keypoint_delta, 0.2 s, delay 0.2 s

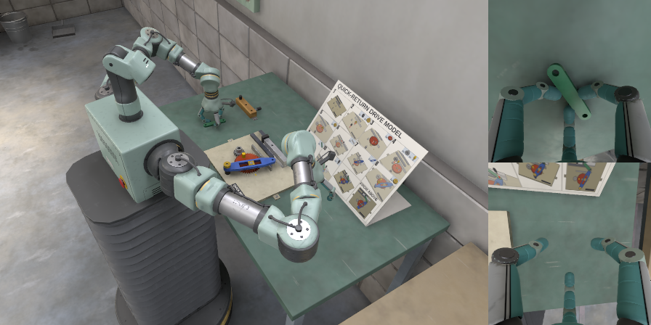R 222 922 797, 33 94 6, 0 7 -100, 75, tips 0 -46 147, 39 23 146, -39 22 146. L -148 1072 1353, 0 100 0, 40 0 -92, 28, tips 0 22 132, 18 -11 131, -18 -11 131. Base. Camera 1057, -1 70 72, 100 1 0

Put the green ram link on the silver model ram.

R500500500500500504500500495t500500500i500500500m500500500 L500497499494500515507500486t500496499i498502499m502503499 B500500500
